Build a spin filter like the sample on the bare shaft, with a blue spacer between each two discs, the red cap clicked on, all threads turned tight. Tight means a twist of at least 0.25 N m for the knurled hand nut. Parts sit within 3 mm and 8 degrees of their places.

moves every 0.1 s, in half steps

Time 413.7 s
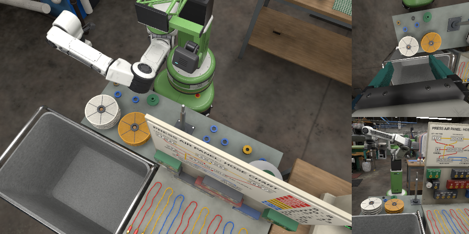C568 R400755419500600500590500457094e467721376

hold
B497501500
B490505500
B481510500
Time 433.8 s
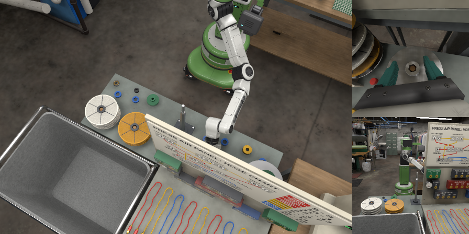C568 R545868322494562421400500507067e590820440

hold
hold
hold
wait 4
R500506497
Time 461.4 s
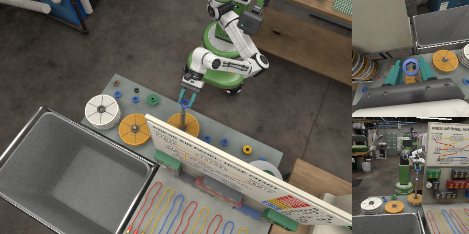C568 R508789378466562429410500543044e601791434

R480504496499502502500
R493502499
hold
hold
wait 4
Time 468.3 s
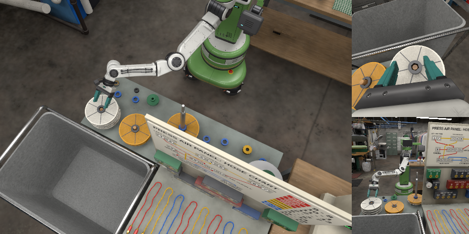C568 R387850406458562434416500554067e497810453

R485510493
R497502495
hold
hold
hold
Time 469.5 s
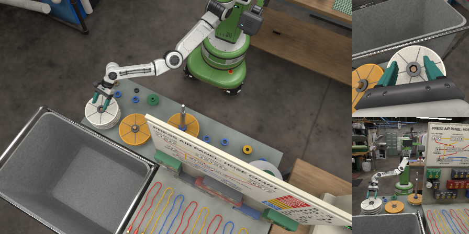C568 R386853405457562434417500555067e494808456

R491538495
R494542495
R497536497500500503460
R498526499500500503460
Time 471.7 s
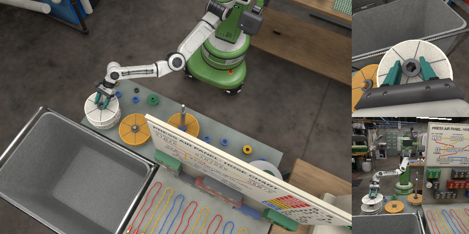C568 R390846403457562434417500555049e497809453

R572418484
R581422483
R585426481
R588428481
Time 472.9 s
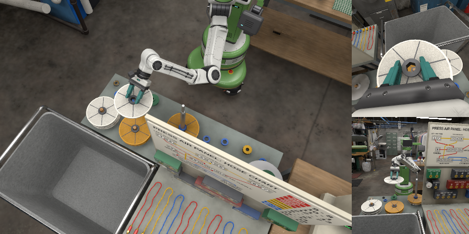C568 R445803391456562434417500555049e543806429

R593434480
R593436480
R594438479
R596440480
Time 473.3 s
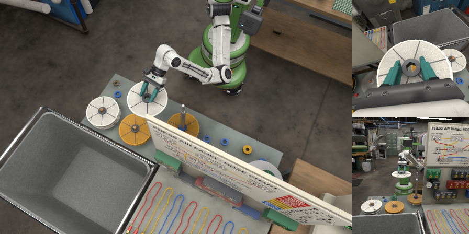C568 R465790387457562434417500555049e557802426

R600448478e567492500
R603456478e580484503
R606472478e596482508
R609484477e593494516
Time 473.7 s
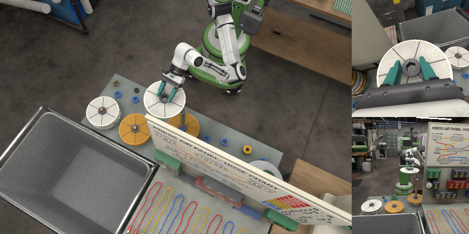C568 R487782382457561434417500555049e574799427

R604500476e581516524
R596510480
R572512484
R546510491
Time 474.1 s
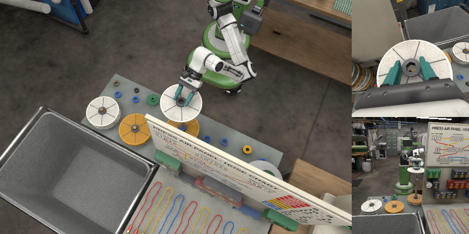C568 R505784378456562434417500555049e589803432

R521506496
hold
hold
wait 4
R500508500
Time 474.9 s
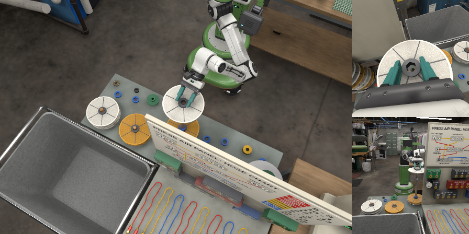C568 R506785378457562434417500555049e591804433

R500520500
R502548501
R502572501
R500588500
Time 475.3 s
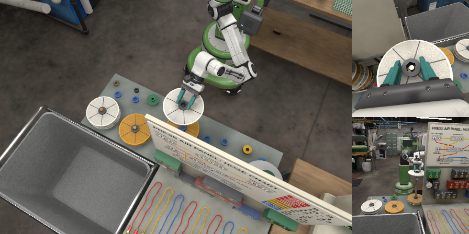C568 R507794378457562434416500555049e592812437

R500590500
R500580500
R500566503e514536530
R500564503e528516525
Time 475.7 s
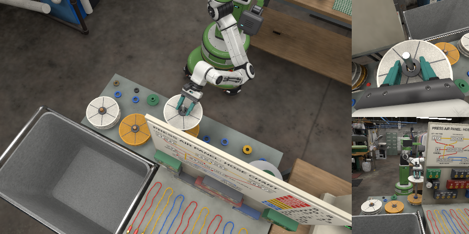C568 R506811378457562434417500555049e594823444

R502574501e535510526
R500592500e536512529
R500602500e539506529
R502608501e533510529
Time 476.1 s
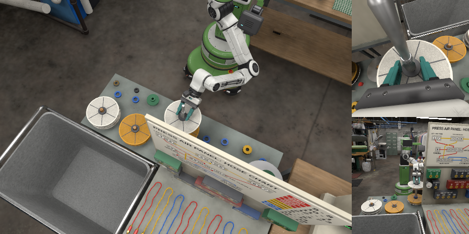C568 R506830378457561434416500555049e601825450

R502608501e524514527
R500610500e515518525
R502604501e513512519
R502592501e508506512
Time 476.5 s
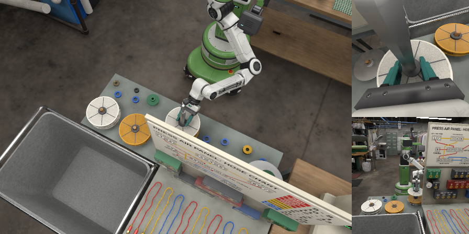C568 R506853378456562434417500555049e605829455

R502574501e502510510
R500548500
R500524500
R500506500
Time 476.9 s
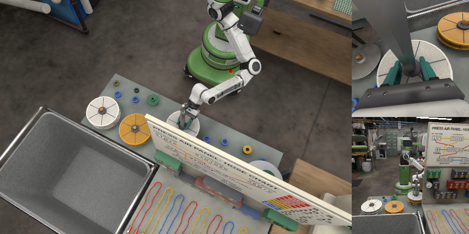C568 R506865378457562434417500555049e605831456

hold
hold
R500502500500500500513
hold
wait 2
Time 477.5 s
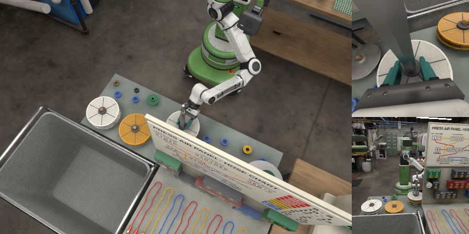C568 R506865378456561434417500555049e605831457

hold
hold
hold
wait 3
R505496507
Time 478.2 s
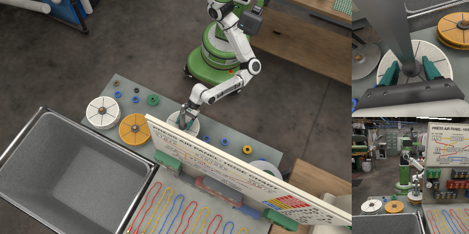C568 R506865378456561434417500555062e605831457

R511488514
R524476527
R538468536500498500500
R563470533500494500500
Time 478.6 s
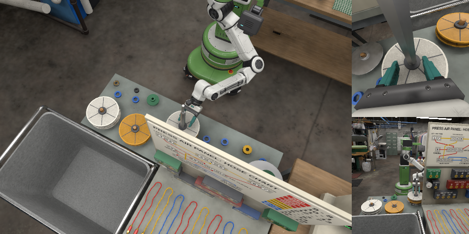C568 R511861383457561434416500555062e611830460

R583478521500490500500e554492551
R597490501500486500500e551492554
R602500482501484498500e545490549
R606510468501482498500e539482537
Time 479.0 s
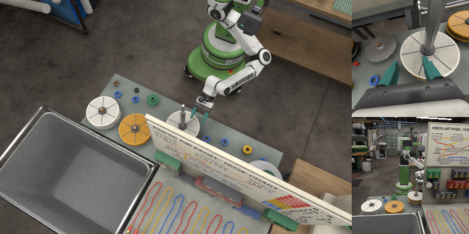C568 R531858384463561430412500547062e621828471

R602516459500482500500e543460520
R599522454500482500500
R596528452500484500500
R592536451500484500500
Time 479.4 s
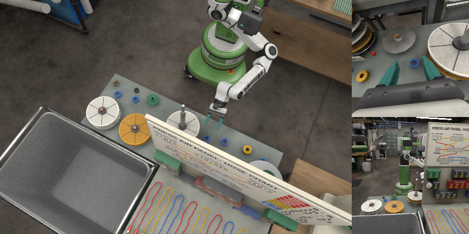C568 R552863374473561426406500535062e628821475

R587542450500482500500
R577550452500482500500e492516504
R565554458500482500500
R544546468500486500500
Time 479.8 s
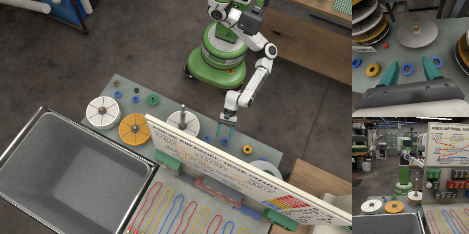C568 R568873364482562423403500523062e628823476

R524530480500492500500
R509514492
R504504498
hold
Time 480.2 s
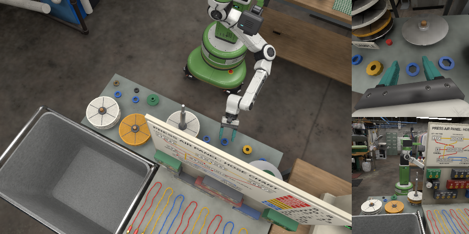C568 R572877362485562423402500519062e626825475

hold
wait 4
R498506499500498500500
R498516496
R498530493500498500500
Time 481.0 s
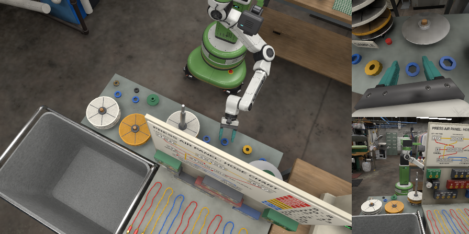C568 R571879361485562423402500518062e625826475

R499538492
R498542493500498500500
R498538496500498500460
R500526500500500500460
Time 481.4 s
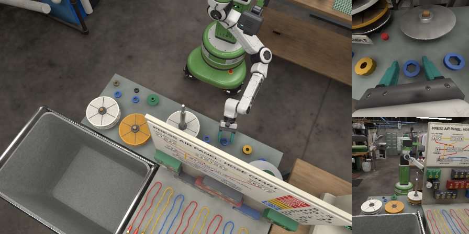C568 R571888360486562423401500517062e622829473

R500514500500500500460
R500506500
R499502502500500500460
R500500500500500500460
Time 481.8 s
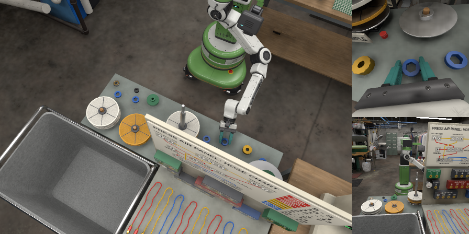C568 R571889360486562422402500517045e621830473

R500500500500500500490
R500500500500500500490
R502500501500500500490
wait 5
R497488500e499504504
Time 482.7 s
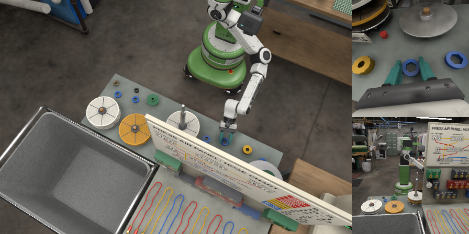C568 R571889360486562422402500517044e622830474

R496472502
R490446502
R483424505
R472408506500502500500
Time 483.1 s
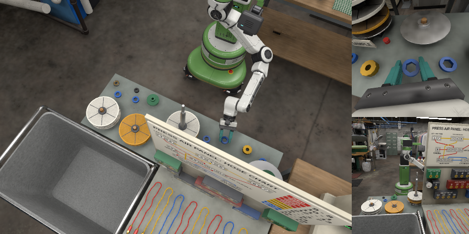C568 R569879360486562422401500517044e623827474

R465402508e513472487
R458400510500502500500e508474484
R456402513500502500500
R453404513500502500500
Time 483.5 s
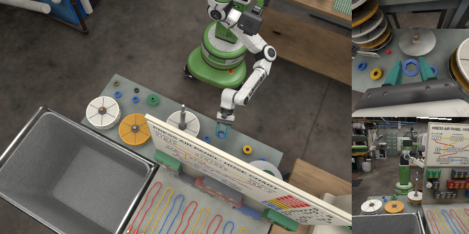C568 R561858363485562423402500519044e626821470

R452404512500502500500
R452404512500502500500
R450404514500502500500
R449404512e488458457
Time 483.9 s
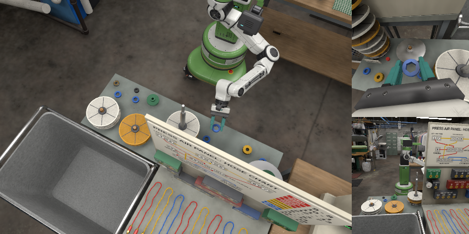C568 R551838365484562423402500520044e625812462

R449404512500502500500
R450404514500502500500
R450406514500504500500
R447406514
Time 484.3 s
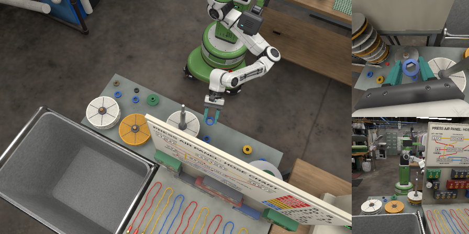C568 R540818368483562423402500522044e622801452

R447408514
R445408514498502499500
R442412515e460446454
R434420518500502500500e444472452
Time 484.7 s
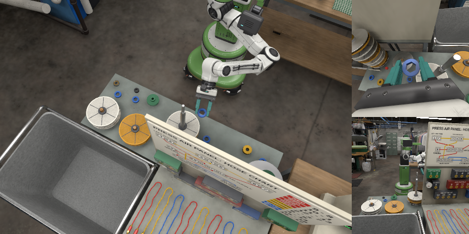C568 R529799372482561423403500523044e614788442

R427432520500502500500e428490449
R420454523500502500500e425490452
R420476523500502500500
R439494518
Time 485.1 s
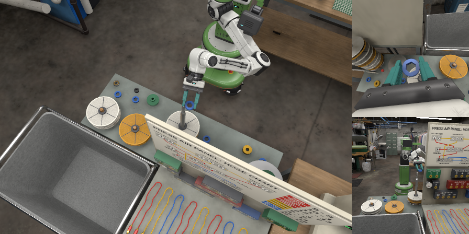C568 R512789376481562424403500525044e599785433

R460504511
R482504506
R493502502
hold
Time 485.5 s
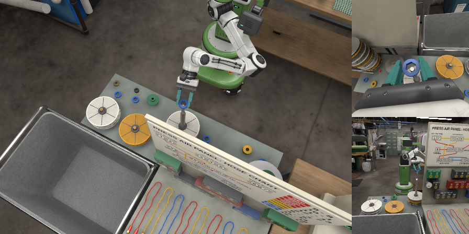C568 R507789378480562424403500525044e595784431

hold
hold
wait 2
R500510500
R500526500
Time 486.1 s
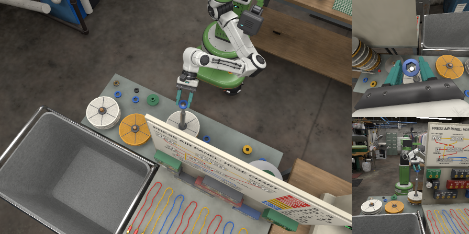C568 R507791378480562424403500525044e595785431

R500556500
R500582500500502500500
R500594500
R500590500
